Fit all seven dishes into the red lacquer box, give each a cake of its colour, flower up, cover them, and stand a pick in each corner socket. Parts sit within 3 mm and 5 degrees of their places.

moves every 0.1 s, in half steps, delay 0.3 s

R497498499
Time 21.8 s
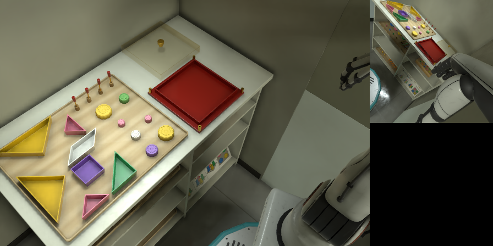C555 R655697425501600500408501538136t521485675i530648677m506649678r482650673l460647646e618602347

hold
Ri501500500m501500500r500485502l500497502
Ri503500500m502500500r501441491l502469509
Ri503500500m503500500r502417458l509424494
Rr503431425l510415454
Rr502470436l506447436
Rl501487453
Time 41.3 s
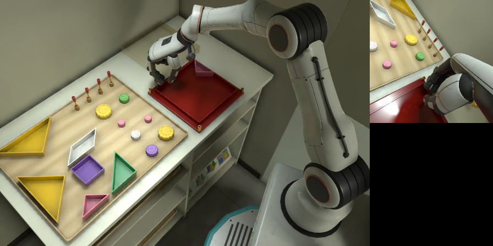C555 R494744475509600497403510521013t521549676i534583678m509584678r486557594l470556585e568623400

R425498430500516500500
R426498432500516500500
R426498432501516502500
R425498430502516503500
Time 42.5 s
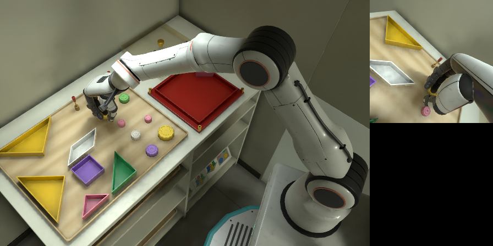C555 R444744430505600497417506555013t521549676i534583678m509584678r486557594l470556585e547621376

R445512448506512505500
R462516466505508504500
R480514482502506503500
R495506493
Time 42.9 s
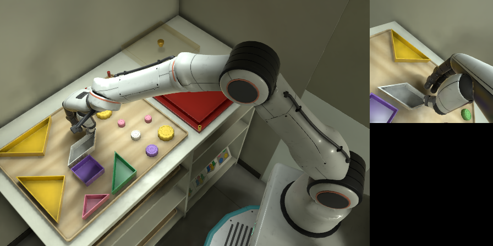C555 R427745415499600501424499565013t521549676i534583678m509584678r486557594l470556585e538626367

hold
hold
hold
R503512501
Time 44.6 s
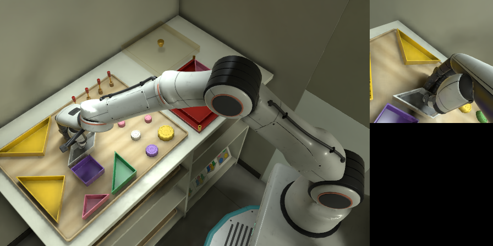C555 R423754411497600502425497567008t521551677i534580678m509581679r486557594l470556585e534631367

Rt501508497i499496498m500497498r500500498l500500499
Rt502519492i497491495m499493494r500500496l501500496
Rt504530487i496487493m499488492r500500496
Ri496486494r500500496l501501496
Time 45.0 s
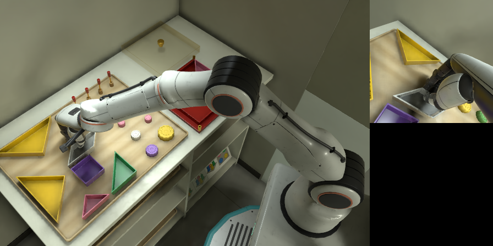C555 R423754411497600502425497567000t521554677i534575679m509575679r486557594l470556585e534631367

Ri497485494m498487493r500500496l501501496
R503494501r500500496
R502474499r499501496l500501497
R503450501r499501496l500501497
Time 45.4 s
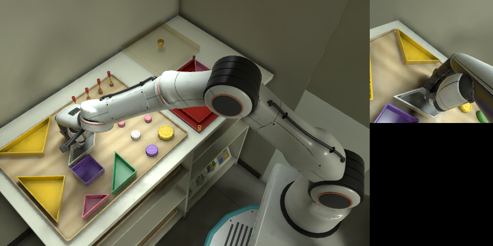C555 R423755411497600502425497567000t521557676i533575678m510576677r486557589l470556580e534631367

R512426504
R527420511498500497500r500501496l500501497
R552426525495500493500
R577442537493500493500
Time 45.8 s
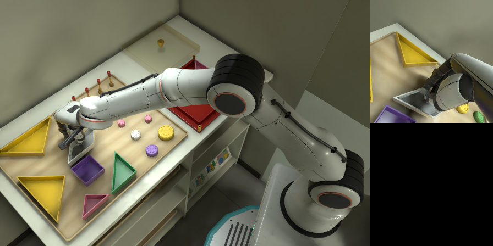C555 R423747411497600502426496567000t521557676i534574678m508576677r486558584l470558576e538627366

R594466544492500491500m500487494r500502498l500501498
R598484546492500491500
R601496547492500491500
R601498547493500490500
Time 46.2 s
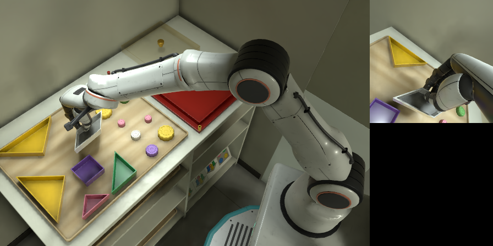C555 R436733417500600499426501567000t521557676i534574678m508576677r486559581l469559573e549616367

R601498547494500492500
R602500546495500493500
R602500546497500495500
R600500545497500495500
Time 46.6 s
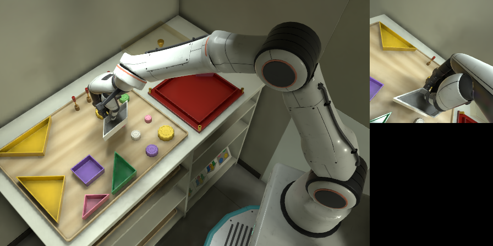C555 R457732427506600494426508566000t521557676i534574678m509576677r486560579l469559572e560610370

R602498546498502497500
R601498544
R601498544503500501500
R600500543504500502500
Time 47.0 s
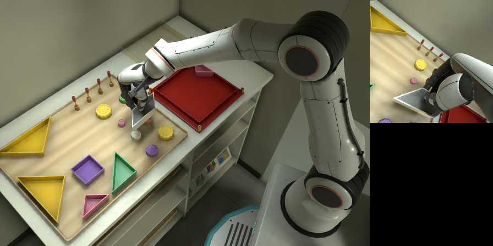C555 R476733436508599492426511566000t521557676i534574677m509576677r486560579l469559572e568607371

R598500539505500504500
R592498538506500505500
R586500536506500505500
R582504533505500504500
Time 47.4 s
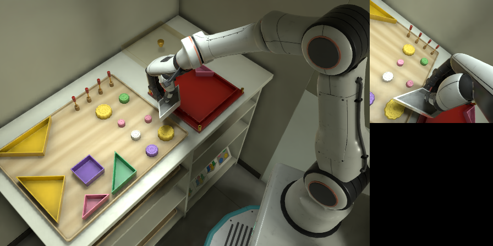C555 R498733446506600494426509567000t521557676i534574677m509576677r486560579l469559572e578603371

R576508532505500504500
R568518528505500504500
R563528524505500504500
R555536520504500502500
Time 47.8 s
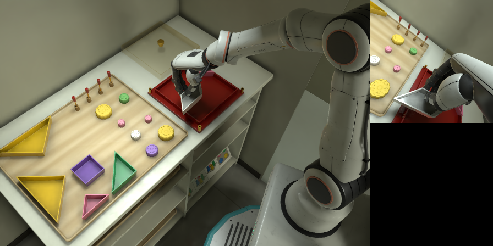C555 R518733455501600498426502567000t521557676i534574677m509576677r486560579l469559572e587601371

R537540515504500502500
R519538506
R508522502
R502504499
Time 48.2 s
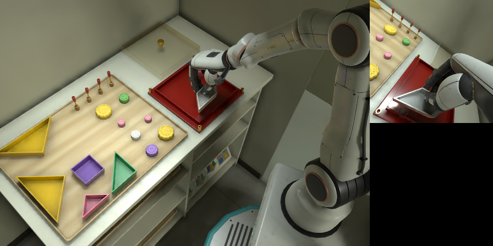C555 R531740461498600501426498567000t521557676i534574677m509576677r486560579l469559572e589603377

hold
R501498497502500499500
hold
hold
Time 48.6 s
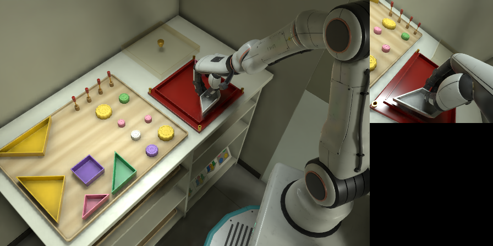C555 R532744462497600502426497567000t521557676i534574677m509576677r486560579l469559572e588603379

R498504497498504497500
R495510496497508495500
R495518496497508495500
R498522497498506497500
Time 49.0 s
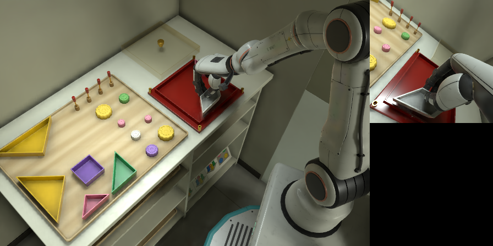C555 R532744462498600502426497568000t521557676i534574677m509576677r486560579l469559572e588603379

R501526497
R501526497
R502522499
R502516499
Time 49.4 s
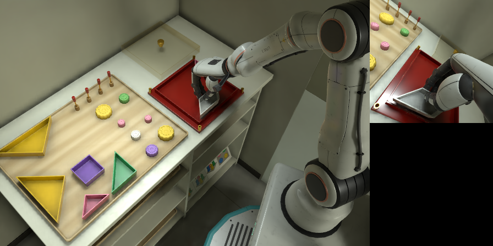C555 R532748461501600500430501571000t521557676i534574677m509576677r486560579l469559572e586605381

R500506500
hold
hold
hold
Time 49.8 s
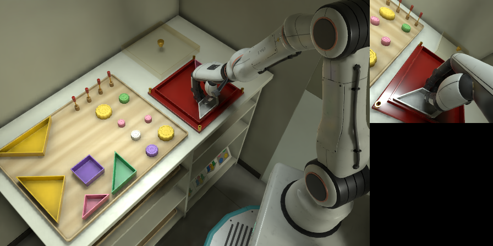C555 R532753461501600499430501571000t521557676i534574677m509576677r486560579l469559572e584607384

hold
hold
R501500497
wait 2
Rt503521492i496489495m499490495
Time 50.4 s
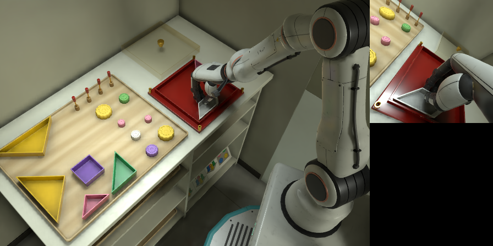C555 R531754461501600500430501571000t521557676i534574677m509576677r486560579l469559572e584607384

Rt501507498i499496499m500497499
Rt500499500i501500500m500501500
Rt500499500i501501500m500501500
R501500497t500499500i500502500m500502500
Rt500498500i500503500m500502500
Rt500495500i500508501m500506500r500499502l500499502
Ri500507500r500496504
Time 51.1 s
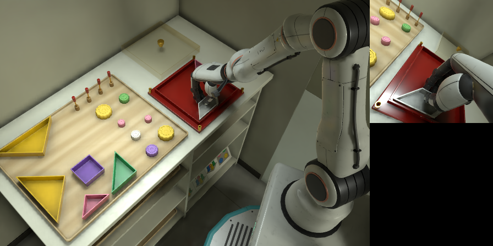C555 R531754461501600500430501571001t521554676i535576678m509578678r486560579l469559572e584607384

Rt501497500i499504500r500498509l501497507
Rr500499506l501498504
R502494499r500500504l501498507
R499476498r500500503l501499506
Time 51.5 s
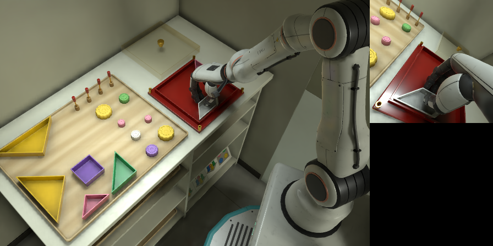C555 R531754461501600500430501571012t520550676i534583678m509583678r486557583l469558574e584607384

R497458495499502498500
R489464491498502497500r500500503
R482482488495502496500r500500503l500500501
R478492486494502495500r500500503l500500501
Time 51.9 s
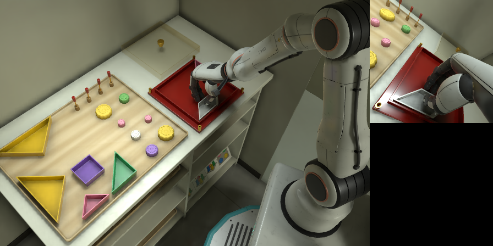C555 R531749460501600499430501572013t521549676i534583678m509584678r486557590l470555583e585605381

R478490486494504495500
R478490486495504496500
R478490486495504496500
R478490486495504496500
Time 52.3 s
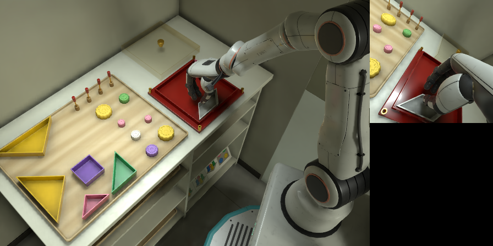C555 R527746458505600496432507573013t521549676i534583678m509584678r486557593l470555584e584604378

R474492484494504495500
R469494480493506493500
R465496478492506491500
R464496479491506494500
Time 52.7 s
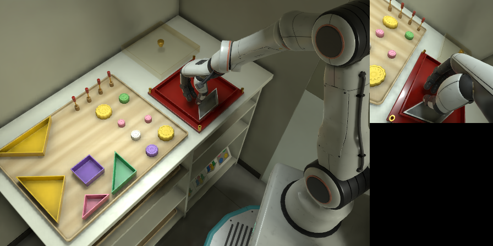C555 R522744455507599492434511574013t521549676i534583678m509584678r486557593l470555585e583604377

R464498479491506494500
R447498469488508489500
R425498455484512487500
R413500448481514486500
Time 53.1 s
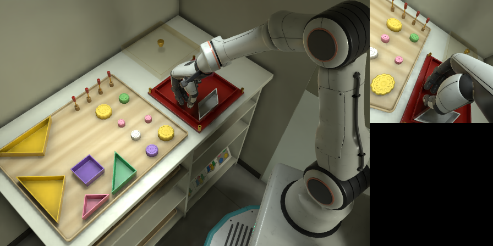C555 R514744449513598484439520577013t521549676i534583678m509584678r486557593l470555585e577605377

R412500447480514489500
R413500448482514491500
R412500447484514491500
R414500446487514495500
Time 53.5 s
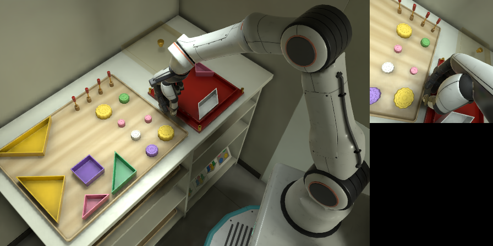C555 R496744438520593470450536579013t521549676i534583678m509584678r486557593l470555585e566610378

R415500444488514496500
R415498444491514497500
R416498446494514499500
R415498444496514501500
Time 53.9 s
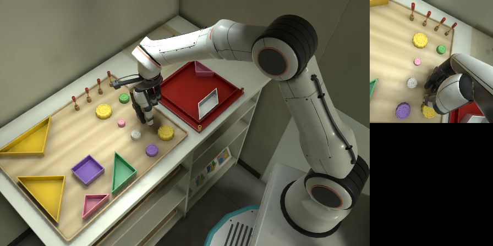C555 R477744426521588458461547579013t521549676i534583678m509584678r486557593l470555585e554617379

R418498445498514501500
R417498443502514503500
R417498443508514504500
R418498442512514506500
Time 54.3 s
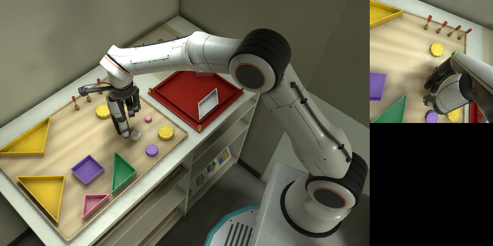C555 R461744415518587454469550581013t521549676i534583678m509584678r486557593l470555585e546622377

R417498441515514507500
R417496441519514506500
R416496439521514505500
R418498438521514505500
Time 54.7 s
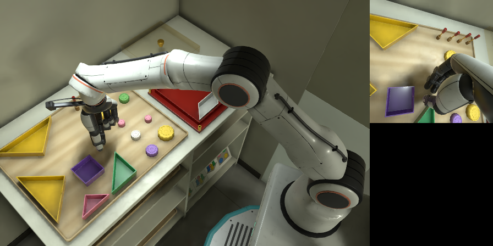C555 R439744401510591459478542588013t521549676i534583678m509584678r486557593l470555585e535630368

R416500439523514506500
R422502444522512504500
R430506449519510504500
R443510459514510503500
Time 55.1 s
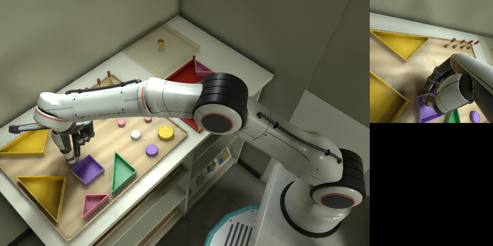C555 R420744388503597474487526596013t521549676i534583678m509584678r486557593l470555585e526641358

R457516469511508502500
R473516482507504503500
R490508492
hold
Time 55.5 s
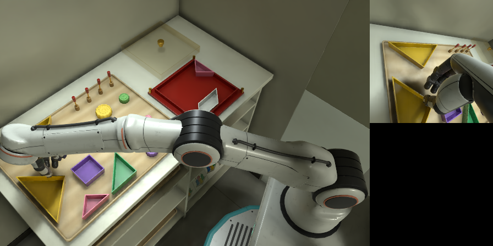C555 R407746379500599486495514599013t521549676i534583678m509584678r486557593l470555585e516660350

hold
hold
hold
R504498502
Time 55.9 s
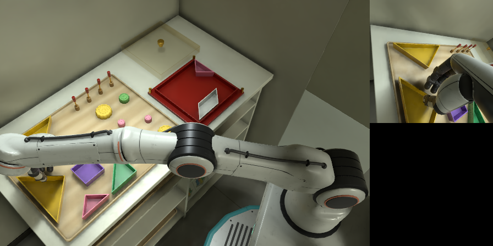C555 R405747378499599487495513599013t521549676i534583678m509584678r486557593l470555585e515663349

R505498504
R505498504
hold
hold
R504514502502500499500
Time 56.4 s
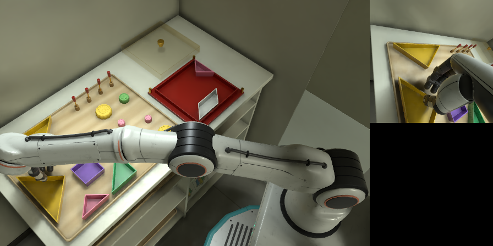C555 R406747378499599487495513599013t521549676i534583678m509584678r486557593l470555585e516663350

R507528503
R506536501501500497500
R503526501
R503516501
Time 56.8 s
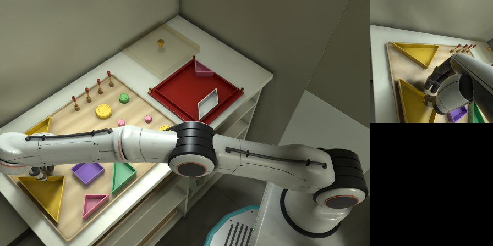C555 R406750379499599487495513599013t521549676i534583678m509584678r486557593l470555585e515664350

hold
hold
Rt500501500i500497500m500497500
Rt500504500i500495500m500495500
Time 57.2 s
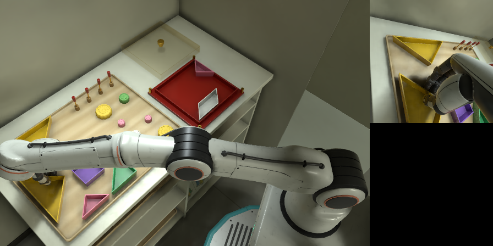C555 R406755379500599488495513599013t521549676i534583678m509584678r486557593l470555585e515667350

Ri500495500
Ri500494500m500495500
Rt500503500i500495500m500495500
Ri500496500m500495500
Rt500499500i500498499m500499500
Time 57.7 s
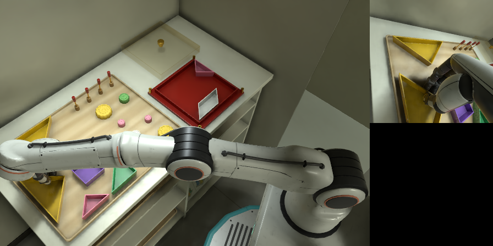C555 R406755379500599488495512599004t522553676i534578678m509579678r486557593l470555585e515667350

Rt501510496i498494497m499496497r499500499l501500498
Rt502522492i497489495m499491494r500500496l501500496
R503498501t503530488i496485494m499487493r500500496
Rr500500496l501501496
